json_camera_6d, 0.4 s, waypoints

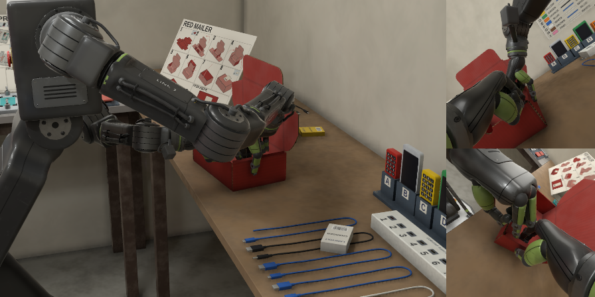R 71 51 1645, 3 96 29, -40 -25 88, 3, tips 15 38 122, 22 56 124, 6 57 124, -10 43 56, -22 42 51. L 31 22 1624, 68 61 41, -69 72 6, 0, tips 21 -44 80, 16 -51 125, 6 -44 75, -10 -40 66, -22 -39 59. Base. Camera 1471, -1 -94 -35
{"right": {"position": [0.071, 0.051, 1.645], "rotation": [-0.917, 0.140, -0.372, -0.397, -0.252, 0.883], "gripper": 0.003, "thumb": [0.015, 0.038, 0.122], "index": [0.022, 0.056, 0.124], "middle": [0.006, 0.057, 0.124], "ring": [-0.010, 0.043, 0.056], "little": [-0.022, 0.042, 0.051]}, "left": {"position": [0.031, 0.022, 1.624], "rotation": [0.260, 0.324, -0.910, -0.687, 0.724, 0.062], "gripper": 0.000, "thumb": [0.021, -0.044, 0.080], "index": [0.016, -0.051, 0.125], "middle": [0.006, -0.044, 0.075], "ring": [-0.010, -0.040, 0.066], "little": [-0.022, -0.039, 0.059]}, "base": [0.000, 0.000, 0.000]}

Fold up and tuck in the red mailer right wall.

{"right": {"position": [0.068, 0.054, 1.649], "rotation": [-0.919, 0.139, -0.370, -0.383, -0.090, 0.919], "gripper": 0.001, "thumb": [0.020, 0.073, 0.103], "index": [0.021, 0.042, 0.117], "middle": [0.005, 0.043, 0.116], "ring": [-0.010, 0.044, 0.056], "little": [-0.021, 0.042, 0.051]}, "left": {"position": [0.031, 0.037, 1.631], "rotation": [0.258, 0.336, -0.906, -0.710, 0.702, 0.058], "gripper": 0.000, "thumb": [0.021, -0.045, 0.080], "index": [0.019, -0.035, 0.119], "middle": [0.006, -0.043, 0.074], "ring": [-0.010, -0.040, 0.066], "little": [-0.022, -0.039, 0.059]}, "base": [0.000, 0.000, 0.000]}
